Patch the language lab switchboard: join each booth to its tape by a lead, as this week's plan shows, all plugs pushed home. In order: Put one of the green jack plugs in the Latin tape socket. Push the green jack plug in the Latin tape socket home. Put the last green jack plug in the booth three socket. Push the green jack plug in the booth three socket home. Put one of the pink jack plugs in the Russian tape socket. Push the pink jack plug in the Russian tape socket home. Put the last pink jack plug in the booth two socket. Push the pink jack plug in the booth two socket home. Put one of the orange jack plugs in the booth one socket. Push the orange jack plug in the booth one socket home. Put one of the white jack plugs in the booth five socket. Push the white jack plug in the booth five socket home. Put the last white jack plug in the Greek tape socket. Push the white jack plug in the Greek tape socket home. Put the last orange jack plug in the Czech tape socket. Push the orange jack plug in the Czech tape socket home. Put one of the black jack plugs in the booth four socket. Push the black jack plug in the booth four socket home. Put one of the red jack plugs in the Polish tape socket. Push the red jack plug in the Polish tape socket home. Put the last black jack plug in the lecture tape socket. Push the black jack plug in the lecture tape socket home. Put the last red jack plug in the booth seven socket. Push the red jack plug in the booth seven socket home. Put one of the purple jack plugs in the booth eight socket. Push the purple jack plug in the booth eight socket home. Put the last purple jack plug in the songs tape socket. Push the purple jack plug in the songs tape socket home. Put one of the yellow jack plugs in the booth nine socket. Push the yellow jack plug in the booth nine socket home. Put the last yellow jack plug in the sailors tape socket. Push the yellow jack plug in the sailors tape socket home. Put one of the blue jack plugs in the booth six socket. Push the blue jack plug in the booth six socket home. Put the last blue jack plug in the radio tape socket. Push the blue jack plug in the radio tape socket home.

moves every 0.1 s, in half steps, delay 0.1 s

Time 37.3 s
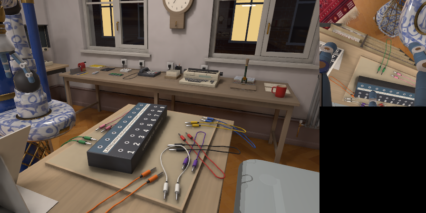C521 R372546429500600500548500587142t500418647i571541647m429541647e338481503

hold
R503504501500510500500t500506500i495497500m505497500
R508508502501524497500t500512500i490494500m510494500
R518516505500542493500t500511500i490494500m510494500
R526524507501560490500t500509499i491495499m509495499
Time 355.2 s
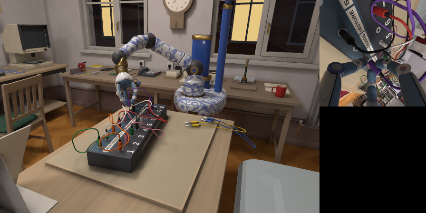C521 R468585478526569433520428434016t500479647i513507646m488504646e486525593

R500502500
hold
hold
hold
R499482503
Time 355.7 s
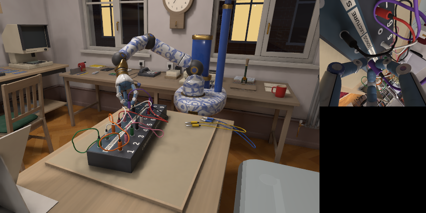C521 R468585478526569433521428434016t500479647i513507646m488504646e485525593

R499464503501500502500
R499448503502500503500e513476501
R498440501502500503500e516474499
R498438504504500502500e518472495
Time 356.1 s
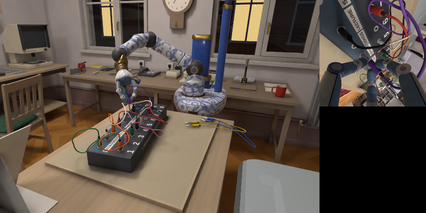C521 R468577479525570434522429433016t500479647i513507646m488504646e488520593

R496444505504500502500e517474496
R489462509502500503500e510484501
R483486514502500503500
R486516512502500503500
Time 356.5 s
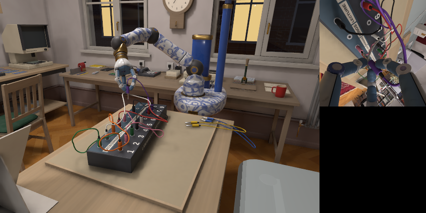C521 R466567481523573435523431431016t500479647i513507646m488504646e491516593

R493538507
R497550502
R500554500
R500554500
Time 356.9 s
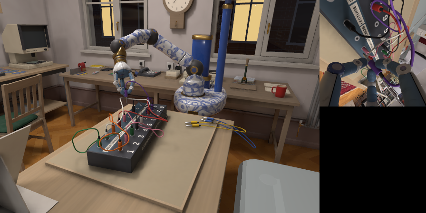C521 R465574482522573436524432431016t500479647i513507646m488504646e489519593

R502550499
R507538496
R513524491
R515512490
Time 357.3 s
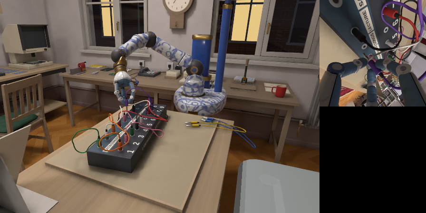C521 R465585481522573436524432431016t500479647i513507646m488504646e487523593

R512504489
hold
R502500499
hold
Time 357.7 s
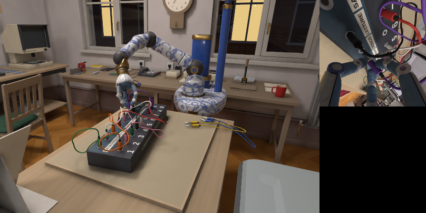C521 R468586479522573436524432431016t500479647i513507646m488504646e487522592

hold
hold
R502484496
R505468489499500498500
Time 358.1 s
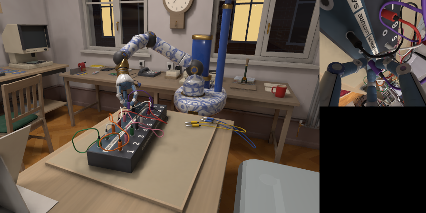C521 R468586479522573436524432431016t500479647i513507646m488504646e487522592

R509456484498500497500
R510446479496500498500
R512444468
R514450460
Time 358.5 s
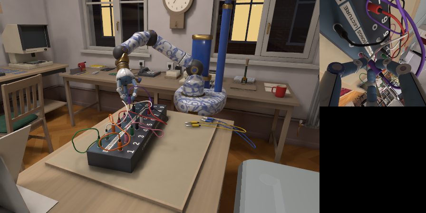C521 R470576475523572434523431432016t500479647i513507646m488504646e489518589

R513470462
R511496476
R505524497
R501546512
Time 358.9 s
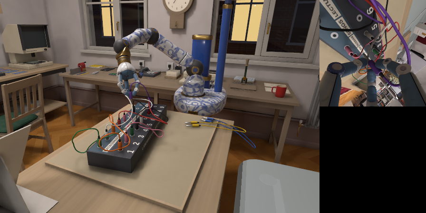C521 R472571469523572435523431432016t500479647i513507646m488504646e490517584

R498552518
R496548519e486524519
R493538522
R488528522
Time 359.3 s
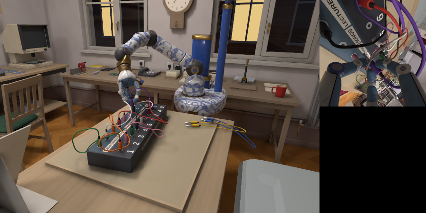C521 R472582472523572434523430432016t500479647i513507646m488504646e487522588

R487520523
R488516522
R490510521
R491506516
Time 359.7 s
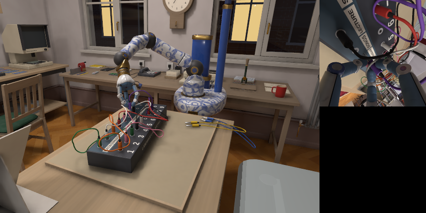C521 R469586477523572434523430432016t500479647i513507646m488504646e486524591

R496504508
hold
hold
hold
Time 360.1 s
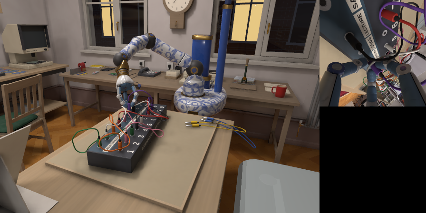C521 R468587479523572434523430432016t500479647i513507646m488504646e486524593

R498502501
R498504501
R498506501
R500508500
R500508500
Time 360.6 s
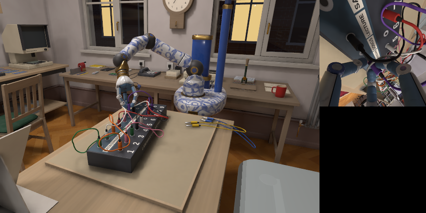C521 R468589479523572434523430432016t500479647i513507646m488504646e486525593

R500506500
R500506500
R500506500
hold
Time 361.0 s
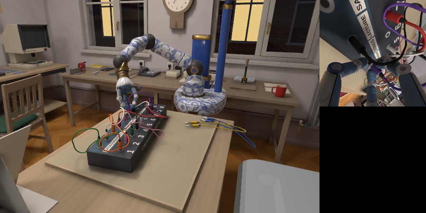C521 R468590479523572434523430432016t500479647i513507646m488504646e485526593

hold
hold
R500504500501500502500
R498508501504500502500
R501510502
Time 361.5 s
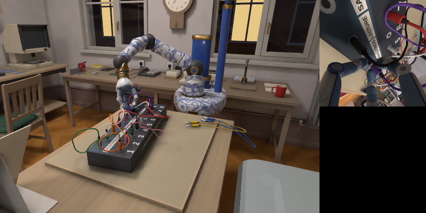C521 R468591479522573435524431431016t500479647i512508646m488504646e485525592

R501512502
R500514500
R500514500
R500510500
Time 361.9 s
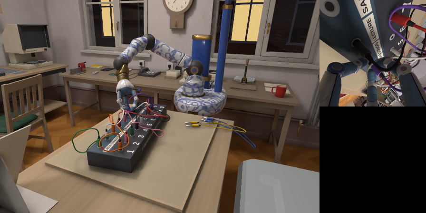C521 R468594479522573435524432431017t500479647i513509646m488505646e485526592

hold
hold
Rt500494500i507504500m492505500
Ri509505499m491505499
Ri509505498m491505498
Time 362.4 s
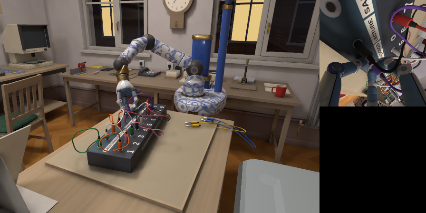C521 R468594479522573435524432431019t500478647i513510646m487506646e485526592

Ri508504500m490504500
Rt500496501i503501501m496501501
Rt500494501i500499502m499500502
Rt500493501
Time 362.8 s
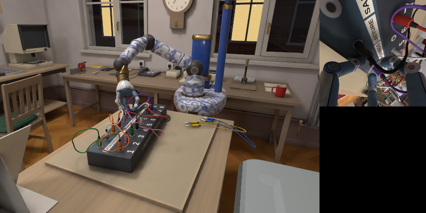C521 R468594479522573435524432431033t500475646i521514645m479511644e485526592

Rt500492502i499498501m501499501
Rt500492502i499499500
Rt500492503
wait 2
R500490500t500493503
R500478500
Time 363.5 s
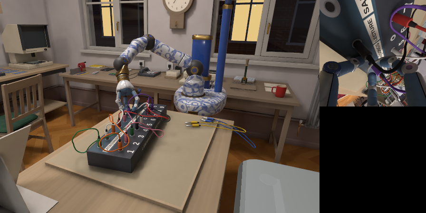C521 R468593479522573435524432431034t500471648i519513646m480510646e485526592

R501470497t500497501
R501470497t500503498i500499500
R501482497t500505498m500501501
hold
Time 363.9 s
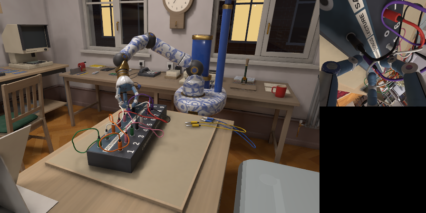C521 R468588479522573436524432431034t500471647i519513646m480510646e486523591

R500498500t500503499i500499500
hold
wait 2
R501504497
R502506496
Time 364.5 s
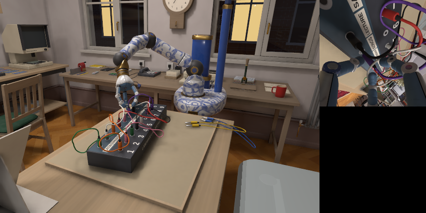C521 R468588479522573435524432431032t500473647i520512646m480511647e486523591

hold
hold
hold
R500502500i491494500m511494499
hold
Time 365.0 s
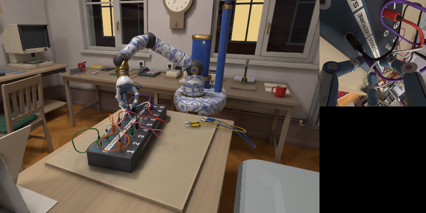C521 R468588478522573435524432431032t500473647i519512646m480511647e486524591

R500500500i490493499m512494498
Ri489493497m510495497
Rm509495497
Ri489494496m513493495
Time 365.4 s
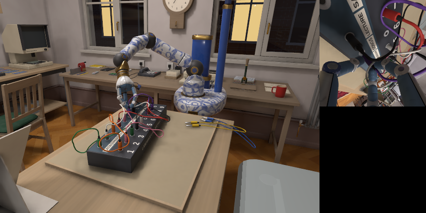C521 R468589478522573435524432431015t500473646i510505646m491504646e486524591

Ri486493494m514493494
Ri484494493m516494492
Ri481495490m519494489
Ri479495487m520495487
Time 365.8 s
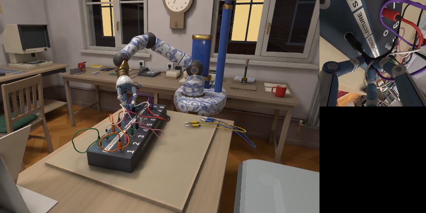C521 R468588478522573435524432431013t500473646i509503647m492502647e486524591

Ri478496487m521496487
hold
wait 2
R501508502
R501514502
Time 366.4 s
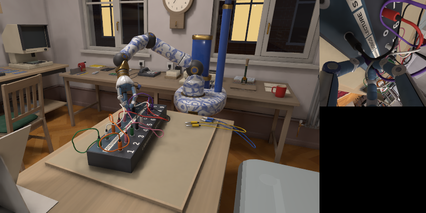C521 R468588478522573435524432431013t500473646i508503647m492503646e486524591

R500518500
R499522498
R501524497i492495495m507497496
R502522499i489492492m510495493
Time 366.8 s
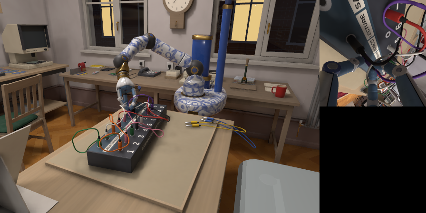C521 R468591478522573435524431431014t500473646i508505647m492504646e486525591

R500520500i486491490m513494491
R500520500i483489488m517492489
Rm518491488
Ri484488488m517491490
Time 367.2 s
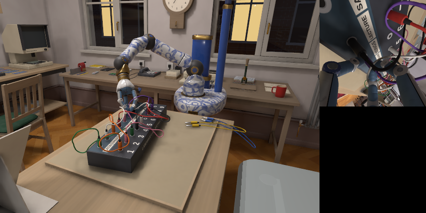C521 R468592478522572435524431432014t500473646i508505645m492505645e485526591

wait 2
R498504504t500504500i513507501m487508501
R497494507i516508501m484509501
R498490504i517509501m483509501
R499490503i513506501m487507501
R499490506i508504501m492504501
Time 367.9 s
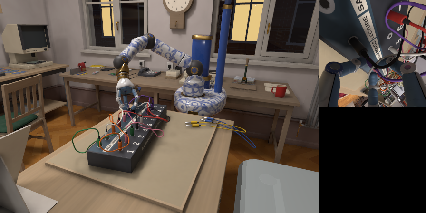C521 R468591479522573435524432431033t500477646i522513646m478513646e486525591

R494486513i504501501m496502501
R492474524i501500501m499500501
R489462534i499498501m501499501
R487458538i498498501m502498501
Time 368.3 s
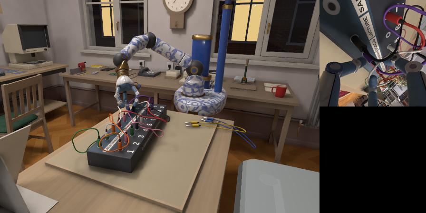C521 R467588481522573435524432431039t500477646i526515647m474515646e487523594

R486460536i497497500m503497501
R491476523i496497500m504497500
R498490508i496497500m504496500
Ri496497499m504497499
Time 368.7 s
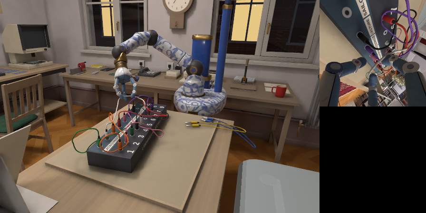C521 R465580488522573435524432431034t500477646i523513647m477513648e490520599

hold
Ri498499499
Ri499500500
hold
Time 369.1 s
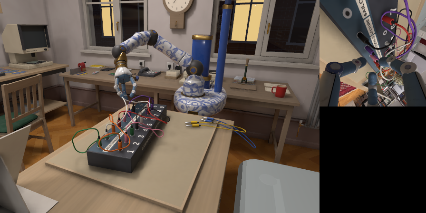C521 R465580488522573436524432431029t500477646i519511646m480511647e490520599

hold
hold
R514488500501496509500t500502500i499499500m502500500
R531472499503492522500t500503499i495497498m505498498
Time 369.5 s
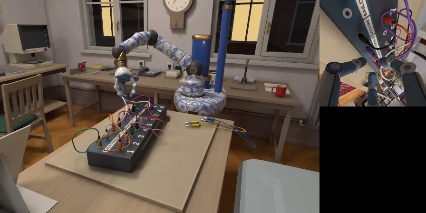C521 R465580488522573436524432431029t500477646i519511647m480511647e490520599

R555456500507486536500t500502500i499499500m501500500e553432503
R575446501512480547500t500504499i495497498m505497498
R592456501515476552500t500500501i501501501m499500501
R604474501518474553500
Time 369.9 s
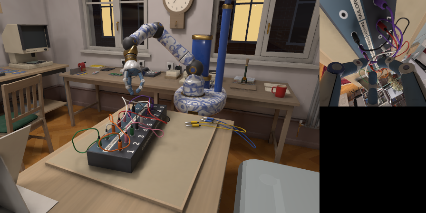C521 R475572489509580441547444431022t500480646i516509646m483510646e501506599

R613492500521472553500m498501501
R620504500524470551500t500499500
R623512500529470548500
R621514501533470546500
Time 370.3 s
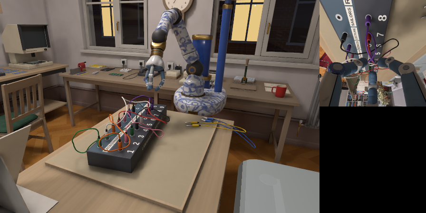C521 R502570489483588456579485440024t500480647i517510647m483510647e536484589

R621514501534470544500
R621514501538470542500
R620514500541470540500
R619516498542470537500
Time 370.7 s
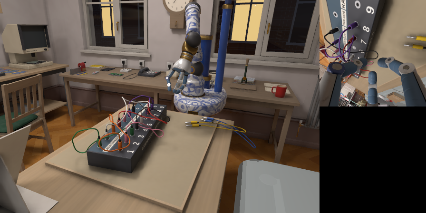C521 R524573490463588471588523458024t500479647i517510647m483510647e552481581

R605528500539474529500
R585542501534480523500e613528446
R562560500525486517500e595534449
R545574499519490511500e593544452
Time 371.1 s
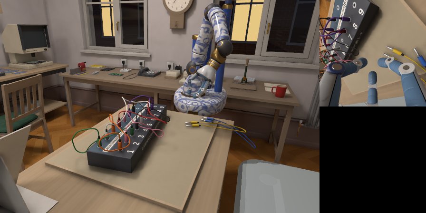C521 R546579490446583487584553485024t500479647i517510647m483510647e579485568

R536580500516492506500e587550454
R533580499513492506500e578554458
R526576499512492507500e569554463
R522566500511494505500e559552470
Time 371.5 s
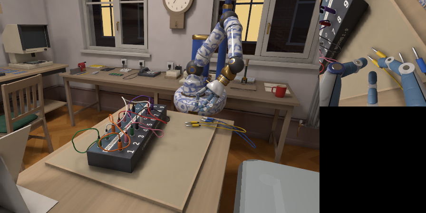C521 R555596491440580495580560498024t500479647i517510647m483510647e599496558

R514548500e542538480
R507530500502498499500e524524489
Re509510496
R500502500
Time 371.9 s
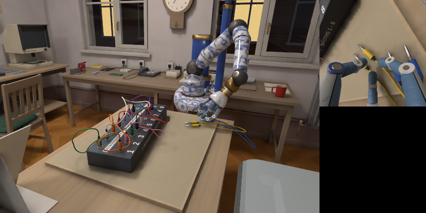C521 R558608491438578497578562504024t500479647i517510647m483510647e609505553

hold
hold
R486502500
R474504501
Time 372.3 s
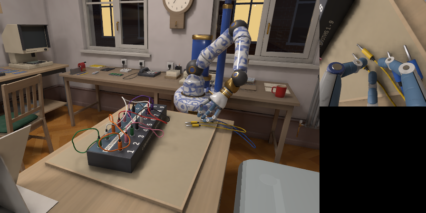C521 R558608491438579497579562504024t500479647i517510647m483510647e609505553

R468506499
R467506501
R468506502
R471506500
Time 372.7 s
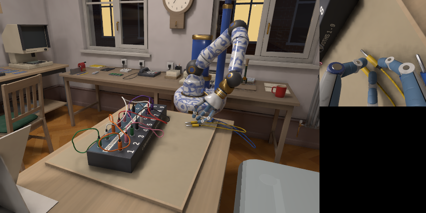C521 R550609491438579497579562504024t500479647i517510647m483510647e607505550

R483510499
R494516502501498502500
R498514501
R500510500500500500500
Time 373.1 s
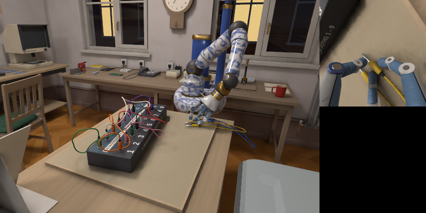C521 R548612491438578496578562505024t500479647i517510647m483509646e608507548

R500506500m499501500
hold
Ri501503501m498503501
hold
